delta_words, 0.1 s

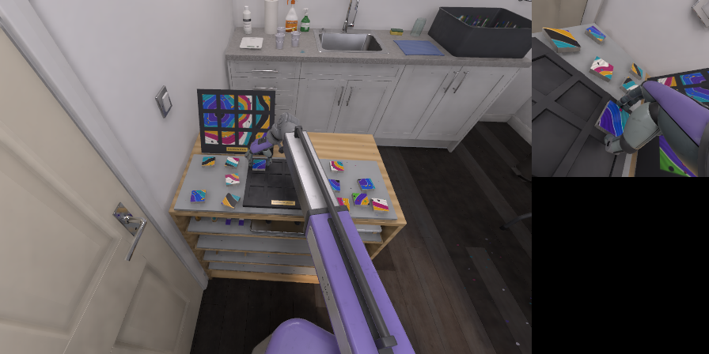R -29 710 687, 0 100 0, -100 0 7, 58, tips 15 11 122, 24 84 123, 6 84 123, -8 29 65, -17 31 57. Base. Camera 751, 0 76 65, 100 0 0

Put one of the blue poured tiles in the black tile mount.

R down 1 tipaway 0 open 9t500495500i500503500m500504500r499501509l500500510 B500500500
